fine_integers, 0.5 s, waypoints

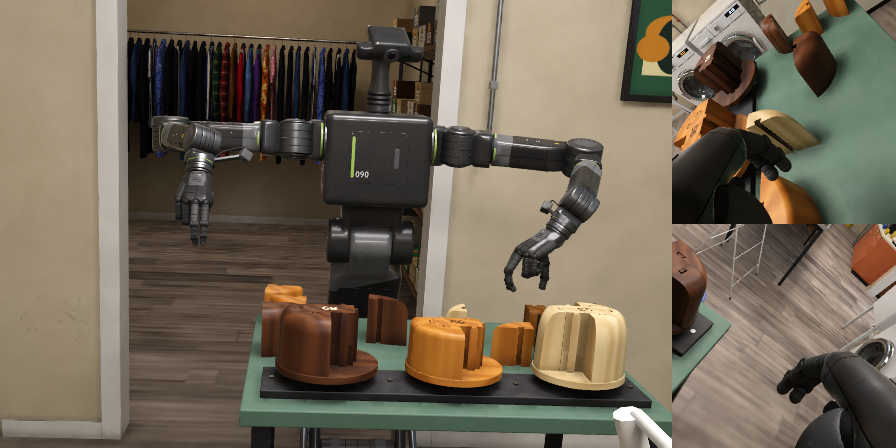R 418 -418 264, 0 0 -100, 100 0 0, 70, tips 15 4 125, 24 89 126, 7 89 125, -9 40 66, -22 39 60. L 377 331 165, 1 -1 -100, -25 97 -1, 66, tips 15 -6 125, 24 -87 126, 6 -88 125, -10 -40 66, -21 -39 60. Base. Camera 2022 -219 623, -98 6 -20, 5 100 5
41799,-41829,26360,-22243,-22162,54,6965,1483,424,12459,2409,8909,12564,679,8869,12510,-946,4024,6602,-2167,3887,5984,37690,33102,16470,-3879,31094,-101,6636,1500,-614,12458,2386,-8743,12561,617,-8757,12505,-982,-4028,6603,-2128,-3921,5965,0,0,0

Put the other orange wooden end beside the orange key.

41721,-41801,26395,-22240,-22154,57,6978,1485,447,12461,2411,8891,12565,680,8874,12506,-958,3948,6541,-2155,3886,5989,31398,38472,12477,356,31390,-15,6674,1512,-583,12457,2385,-8762,12560,615,-8799,12505,-1068,-4024,6593,-2065,-3916,5956,9,-8,-5
